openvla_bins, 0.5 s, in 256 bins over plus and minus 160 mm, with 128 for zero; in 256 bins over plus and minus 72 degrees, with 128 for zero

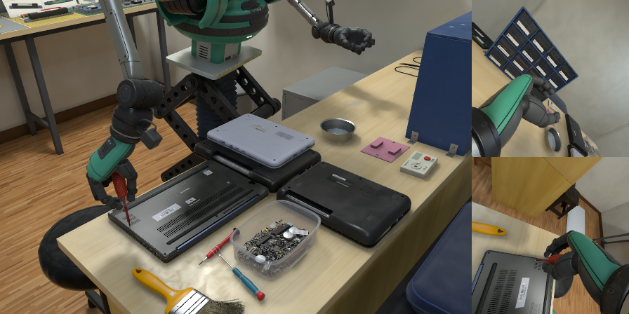R -223 83 834, 15 74 65, -89 40 -24, 10, tips 16 32 124, 24 58 125, 6 56 124, -10 43 56, -22 42 51. L 373 -357 1317, -19 52 -83, -98 -5 20, 42, tips 15 -18 124, 23 -75 126, 6 -75 125, -10 -40 66, -21 -39 60. Base. Camera 584, -2 -86 -51

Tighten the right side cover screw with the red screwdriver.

129 127 129 130 189 165 2 128 128 128 128 128 128 128 128 128 128 128 128 128 128 128 128 128 128 128 128 128 112 128 128 128 128 128 128 128 128 128 128 128 128 128 128 128 128 128 128
